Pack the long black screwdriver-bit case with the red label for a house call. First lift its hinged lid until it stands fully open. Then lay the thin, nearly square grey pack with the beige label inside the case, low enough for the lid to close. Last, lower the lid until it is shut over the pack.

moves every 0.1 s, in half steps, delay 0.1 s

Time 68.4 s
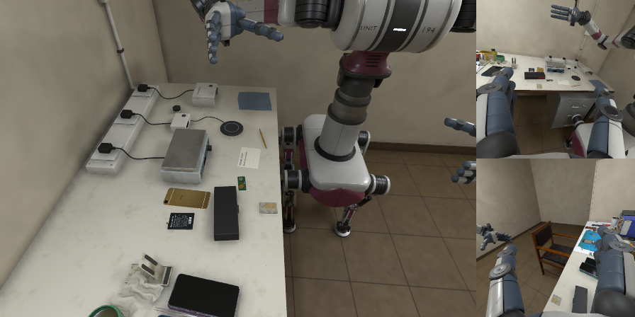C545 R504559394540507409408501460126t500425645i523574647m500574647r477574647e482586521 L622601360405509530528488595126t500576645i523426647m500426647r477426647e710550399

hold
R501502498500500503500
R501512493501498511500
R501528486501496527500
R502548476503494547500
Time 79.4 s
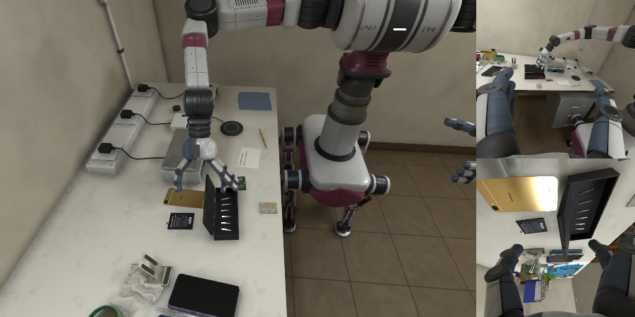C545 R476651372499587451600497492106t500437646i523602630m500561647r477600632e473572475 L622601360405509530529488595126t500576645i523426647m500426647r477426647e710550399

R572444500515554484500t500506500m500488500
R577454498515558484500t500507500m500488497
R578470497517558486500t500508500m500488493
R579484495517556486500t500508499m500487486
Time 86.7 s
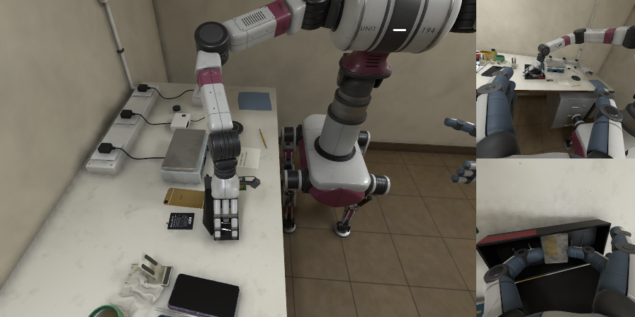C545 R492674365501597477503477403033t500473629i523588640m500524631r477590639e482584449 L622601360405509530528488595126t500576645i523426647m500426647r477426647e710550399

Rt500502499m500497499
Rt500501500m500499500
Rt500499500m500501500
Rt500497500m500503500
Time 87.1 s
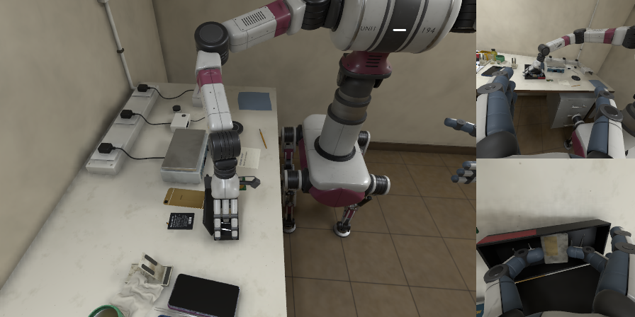C545 R492674365501597477503477403033t500473629i523588640m500524631r477590639e482584449 L622601360405509530528488595126t500576645i523426647m500426647r477426647e710550399

Rt500496500m500504500
Rt500496500m500504500
Rt500497500
Rt500497500
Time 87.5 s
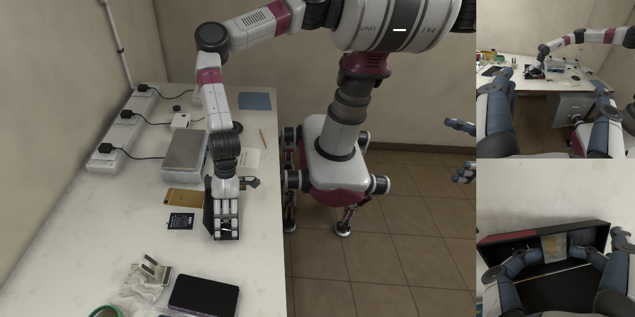C545 R492674365500597477503477403040t500470629i523588640m500528631r477590639e482584449 L622601360405509530528488595126t500576645i523426647m500426647r477426647e710550399

hold
hold
hold
Rt500499501
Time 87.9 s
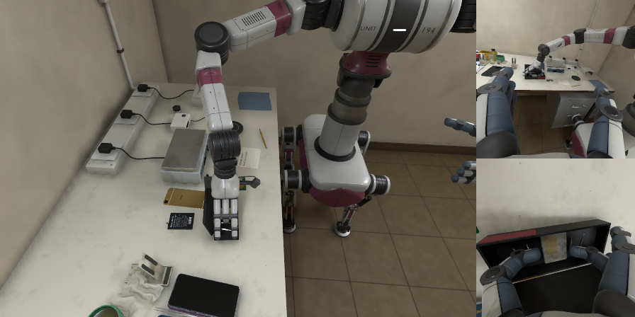C545 R492674365500597477503477403043t500468629i523588640m500529631r477590639e482584449 L622601360405509530528488595126t500576645i523426647m500426647r477426647e710550399

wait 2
R500484500t500496502i500503498m500505502r500503498
R500462500t500490510i500508494m500513513r500507495
R495432496496500499500t500484515i500511492m500513514r500509493e487480523
R492412491490500500500t500489512i500509493m500510510r500508493e483476533
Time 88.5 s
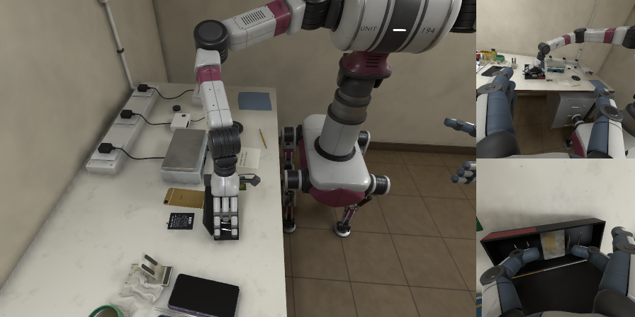C545 R492670365500597477503477403053t500464632i523591638m500535636r477593637e481582450 L622602360405509530529488595126t500576645i523426647m500426647r477426647e710550399

R483402483479500501500t500494507i500506495m500505505r500506495e480472543
R476402475469500500500i500504497m500503502
R470406473463500498500t500501500r500502498
R462416474466500498500t500501499
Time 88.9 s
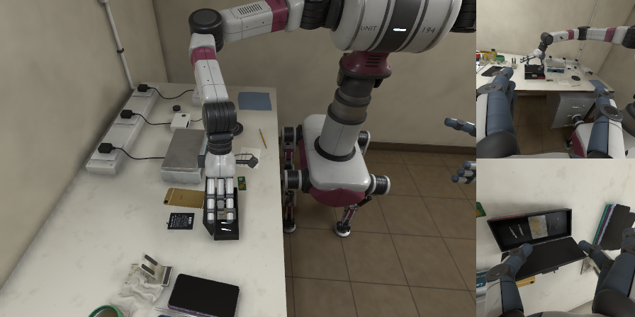C545 R489650361500593463503463407077t500451646i523601630m500546646r477602630e477577459 L622601360405509530529488595126t500576645i523426647m500426647r477426647e710550399

R441452480476500498500r500501499
R425494488486500499500r500502498
R434530492
R458550497r500503497
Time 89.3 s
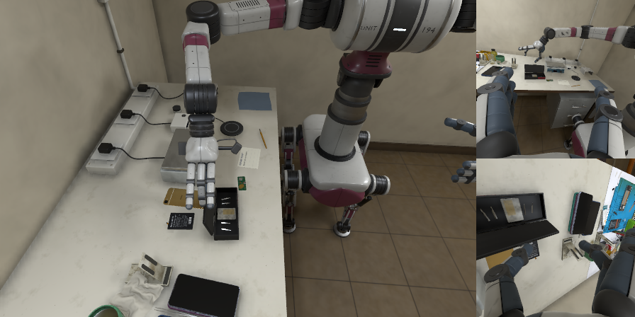C545 R477640356502584446502446416076t500452645i523602629m500546647r477600631e475574465 L622601360405509530528488595126t500576645i523426647m500426647r477426647e710550399

R496548502r500504496
R527532502
R544512500r500503498
R551500501502500501500
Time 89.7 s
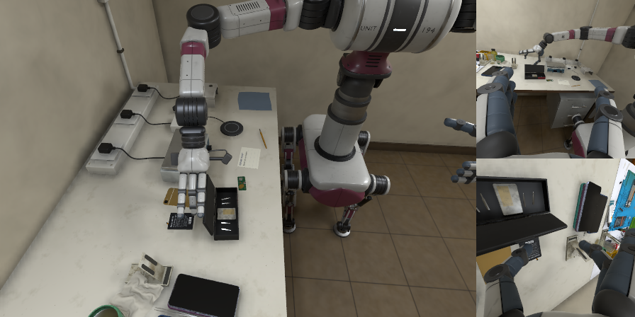C545 R475648356502584446502446416076t500452645i523602629m500546647r477600632e476576464 L622601360405510530528488595126t500576645i523426647m500426647r477426647e710550399

R555498499507500501500e504506485
R558506499514500501500e509510474
R555518496518500500500r500501499
R551524495518500500500
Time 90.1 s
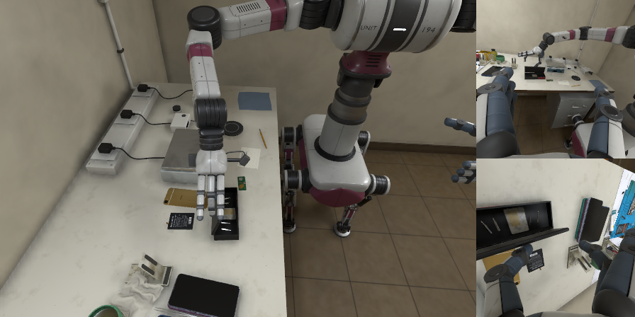C545 R486649356501587450503450413076t500452645i523602629m500546647r477602630e476577461 L622601360405509530528488595126t500576645i523426647m500426647r477426647e710550399

R542530496516500500500
R534534497513500500500
R524532499508500499500
R518530500504500501500
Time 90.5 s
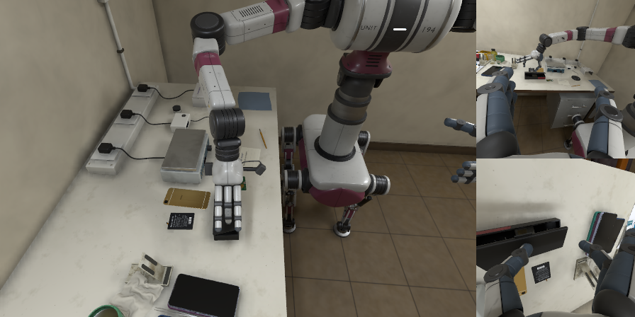C545 R496656355501592462503462408076t500452645i523602629m500546647r477603629e480579452 L622601360405509530528488595126t500576645i523426647m500426647r477426647e710550399

R512528502
R507526501
R504524501
R504528498
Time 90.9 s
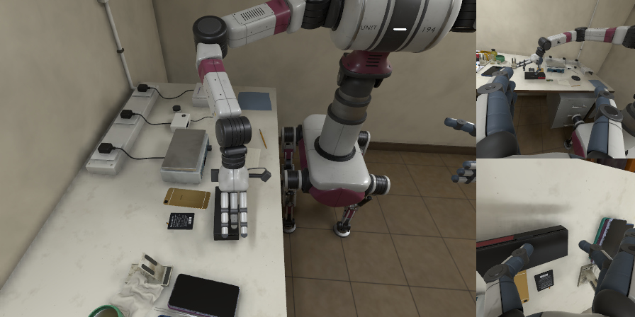C545 R498660356500593463503463407075t500453645i523602629m500546647r477603629e481580450 L622601360405509530528488595126t500576645i523426647m500426647r477426647e710550399

R504526498
Rt500497501
Rt500495501
Rt500494502
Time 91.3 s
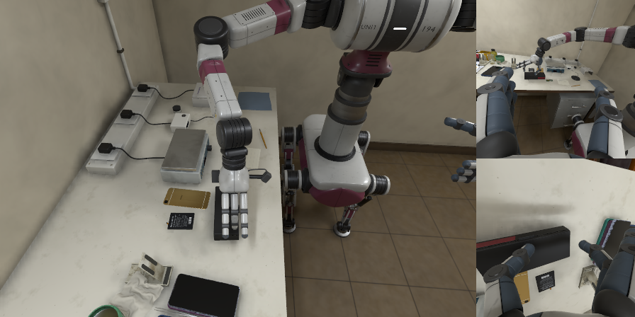C545 R498661356500594465503465406073t500456644i523602629m500546647r477603629e481581449 L622601361405509530528488595126t500576645i523426647m500426647r477426647e710550399

R503518497
R503500497t500493502
R503476497t500492501
R503440503t500493501e488484521
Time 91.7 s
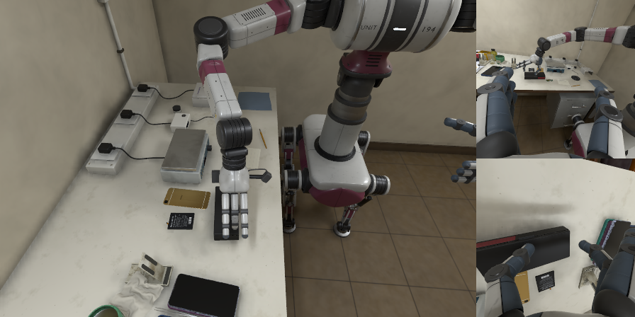C545 R499661356500594465503465406074t500455645i523602629m500546647r477603629e481580449 L622602360405509530528488595126t500576645i523426647m500426647r477426647e710550399

R505410512t500499500e483476533
R515412535t500502499
R523428550t500503499
R524448553
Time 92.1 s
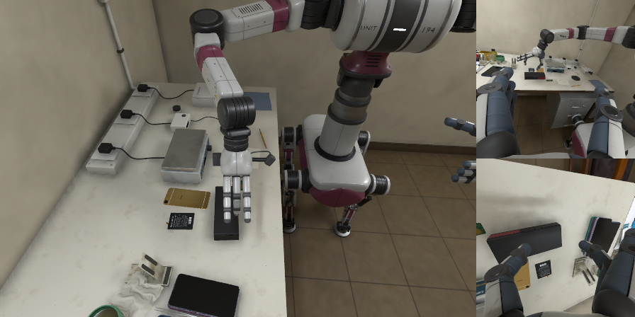C545 R500645359500593462503462407078t500450645i523602629m500546647r477603629e478576456 L622601360405509530529488595126t500576645i523426647m500426647r477426647e710550399

R519462544t500501500
R511480524
hold
hold
